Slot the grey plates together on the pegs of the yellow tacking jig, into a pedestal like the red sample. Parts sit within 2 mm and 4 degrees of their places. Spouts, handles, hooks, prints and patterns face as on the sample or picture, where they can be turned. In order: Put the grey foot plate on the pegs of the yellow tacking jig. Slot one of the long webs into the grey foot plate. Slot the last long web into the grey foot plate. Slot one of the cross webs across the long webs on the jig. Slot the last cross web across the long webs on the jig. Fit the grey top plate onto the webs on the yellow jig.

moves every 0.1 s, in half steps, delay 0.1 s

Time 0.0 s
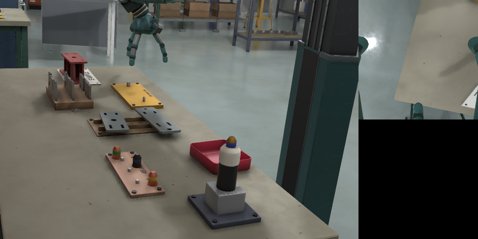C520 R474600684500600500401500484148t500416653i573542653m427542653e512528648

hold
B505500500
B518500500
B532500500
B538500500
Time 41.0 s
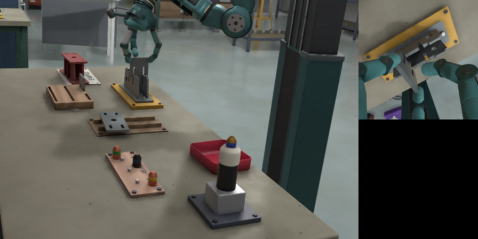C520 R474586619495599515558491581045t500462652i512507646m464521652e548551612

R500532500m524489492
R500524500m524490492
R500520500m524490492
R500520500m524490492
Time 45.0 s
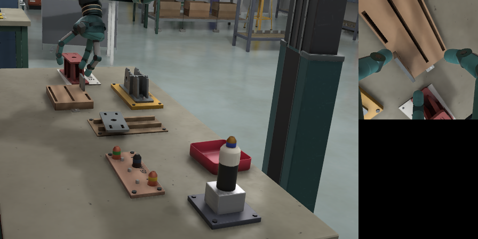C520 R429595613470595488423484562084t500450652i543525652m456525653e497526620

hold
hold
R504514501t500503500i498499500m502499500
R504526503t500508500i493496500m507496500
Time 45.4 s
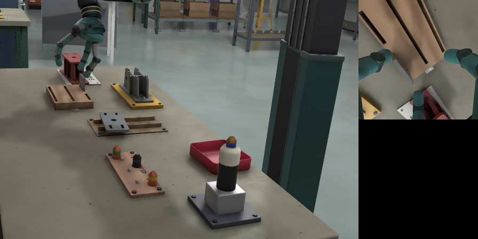C520 R429595613469594488424483562084t500450652i543525652m456525653e497526620

R504528503t500512500i490494500m510494500
R500520500t500512500i490494500m510494500
R500514500t500512500i490494500m511494500
Rt500498500i490494500m500500499
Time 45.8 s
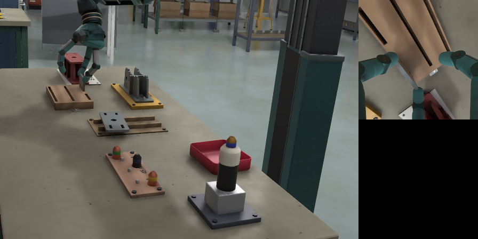C520 R429600613470594488424483562065t500460653i535520652m464521653e496526620

Rt500501499i493496500m502499499
Rt500509497i495497498m510494497
Rt500517496i490494495m518490495
Rt500521494i485491492m523486492
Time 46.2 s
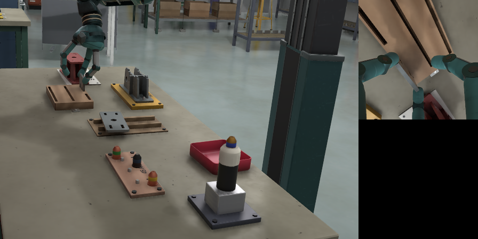C520 R429601613469594488424483562058t500460653i526515652m464521652e496525621

Rt500519494i488493494
R500500500i494496497
R500496500i499499500
R498478500t500518495
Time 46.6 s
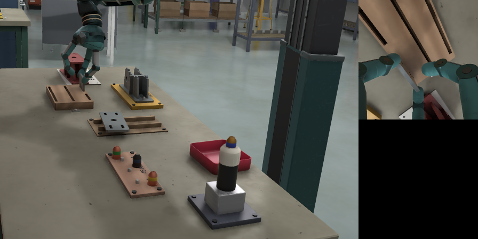C520 R429601613469594488424483562045t500462652i512507645m464521652e496525621

R500458500500504500500
R513444504500520500500
R531442510500538500500
R542450514500550500500
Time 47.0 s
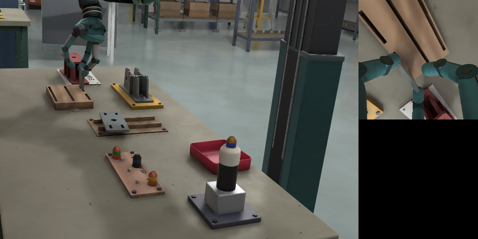C520 R430594613469594490427483566046t500463652i513507646m464521652e500529620

R546460514500556500500
R548470515498556500500
R550474515498556500500
R550476515500556500500
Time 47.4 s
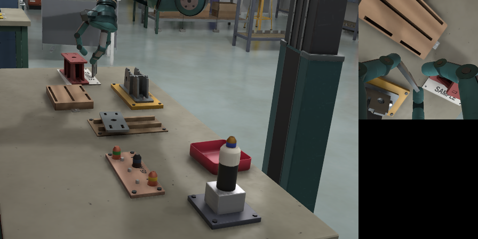C520 R441584617468595503462484591046t500463652i513507646m464521652e518542618

R552478515500558500500
R552480515500558500500
R552480515500556500500
R552482517500556500500
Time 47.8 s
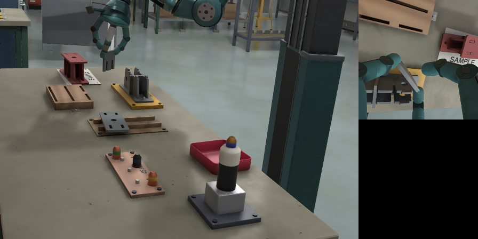C520 R452580621471594516502484599046t500463652i513507646m464521652e530547616

R552484517500556500500
R551490519500556500500
R551496519500554500500
R549504519500548498500
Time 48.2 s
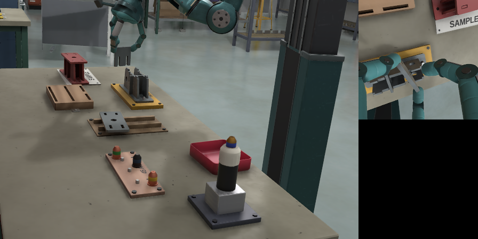C520 R461577624479595525536484592046t500463652i513507646m464521652e538549614

R544508516500540498500
R530516512502526500500
R519520507502512500500
R509514504
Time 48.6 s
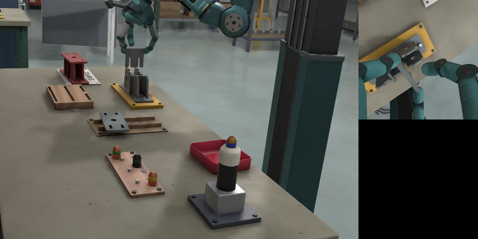C520 R471579628487595530561484578046t500463652i513507646m464521652e547551612

hold
hold
hold
R496504497500496498500m524488492
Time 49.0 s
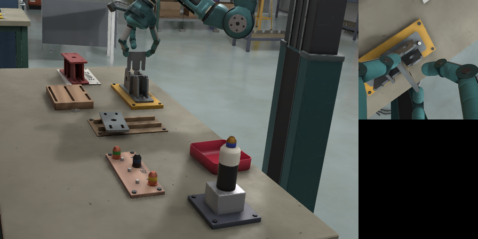C520 R472581628487594530562484577046t500463652i513507646m464521652e549551612

R493512495502494498500m524488492
R495522495m524488492
R498530498m524488492
R500534500m524488492
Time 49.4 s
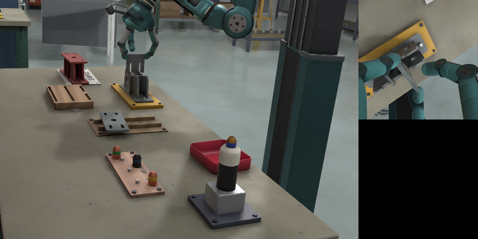C520 R471583628487594531560482578046t500463652i513507646m464521652e549551612

R500532500m524488492
R500524500m524488492
R500520500m524488492
R502520500m524488492
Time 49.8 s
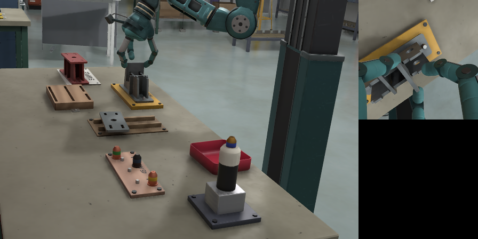C520 R471590628487594531560482578046t500463652i513507646m464521652e551551612

R502522500m524488492
R500524500m524488492
R500522500m524488492
R500518498m524488492
